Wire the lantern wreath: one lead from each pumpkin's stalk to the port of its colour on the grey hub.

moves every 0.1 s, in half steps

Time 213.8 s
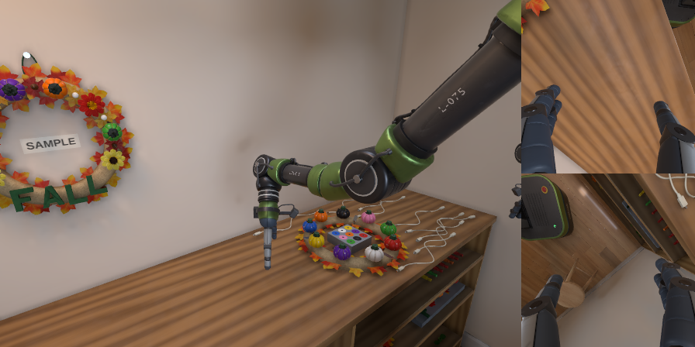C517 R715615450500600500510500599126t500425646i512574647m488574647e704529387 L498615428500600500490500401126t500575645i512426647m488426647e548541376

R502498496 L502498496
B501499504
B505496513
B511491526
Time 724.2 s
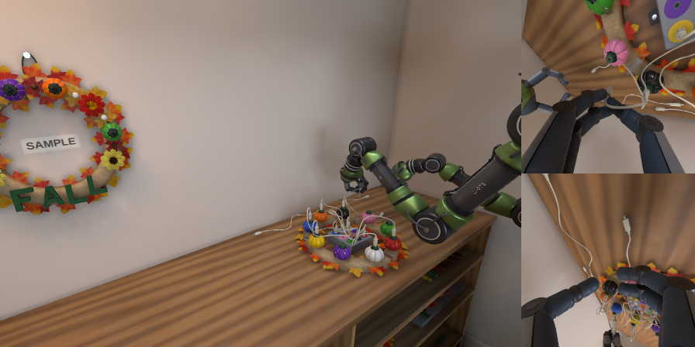C517 R638622548449584517543542420022t500480629i512519631m488520631e733616471 L596611522542581541410544505000t500504644i512490648m488501644e628606439

R510528470487496453500 L442518379461492531500m500514492
R509530469487496453500 L442524379461490531500
R508532471489496454500 L441530380462490528500
R506536470488496456500 L444538384467490523500
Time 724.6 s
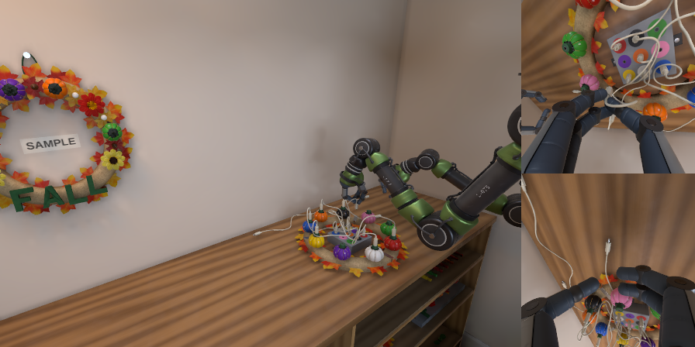C517 R640627543471595510553524419022t500480629i512519631m488519631e727614475 L587614503526593525404528493000t500504644i512490648m488502644e629609434

R506542470490498457500 L448548390472492514500
R503552471490498461500 L454560403481494509500
R504564476492498468500 L464570424
R503564482494498478500 L477568447
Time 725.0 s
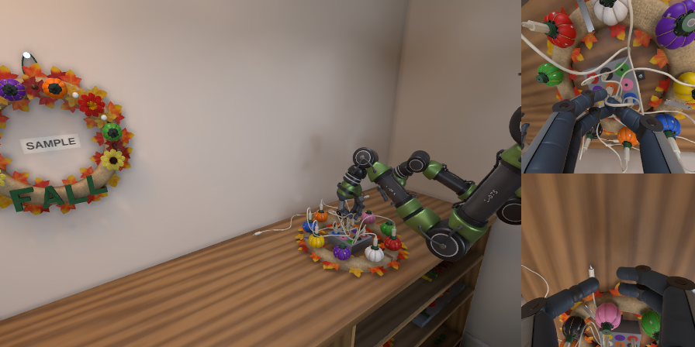C517 R641635538493600504557508418022t500480629i512519631m488519631e722613476 L579623487519597515403521487000t500504644i512490648m488502644e632612426

R505546489 L489548469
hold
Lt500477486i500524488m500513493
Lt500483490i500520490m500508495
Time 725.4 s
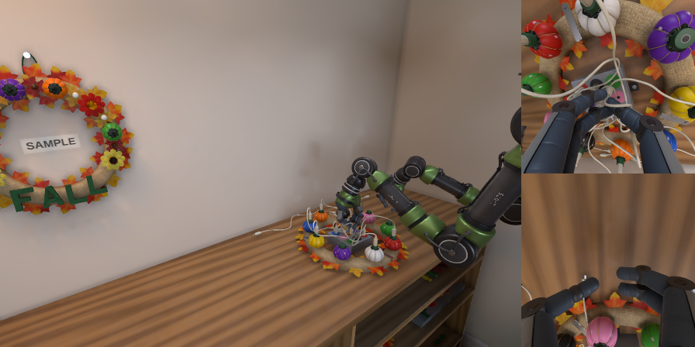C517 R641641537498600503558504419022t500480629i512519631m488519631e721613476 L577629484519597514403521487000t500504644i512490648m488502644e634614422

R501500498 Lt500488494i500515493m500504498
Lt500489495i500514494m500503498
L500496500
L498488506
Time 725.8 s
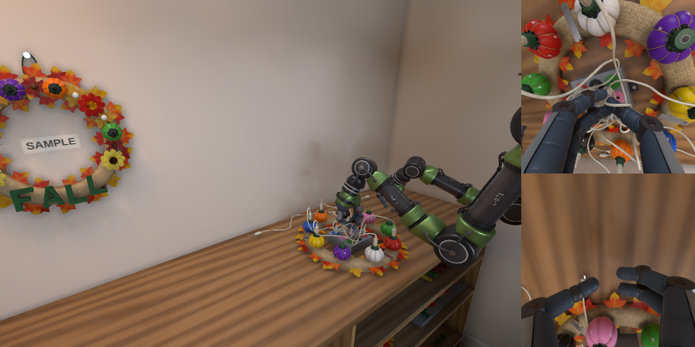C517 R641641537498600503558504419022t500480629i512519631m488519631e721613476 L577629484519597514403521487000t500504644i512490648m488500645e634614422

L496480509
L496470509
L498468506
L503470497
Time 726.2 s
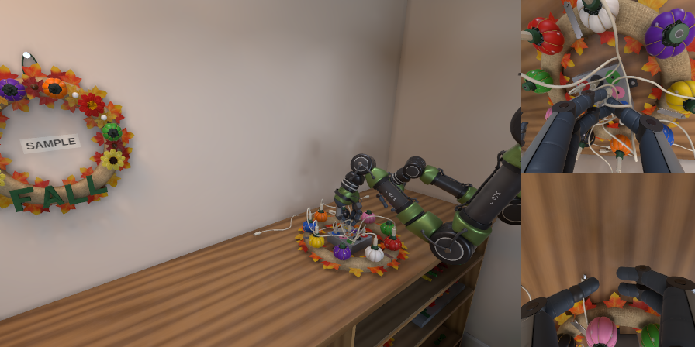C517 R641641537498600503558504419022t500480629i512519631m488519631e721613476 L576626485519597514403521486000t500504644i512490648m488500644e632613424

L509478489
L511488483
L514498482
hold
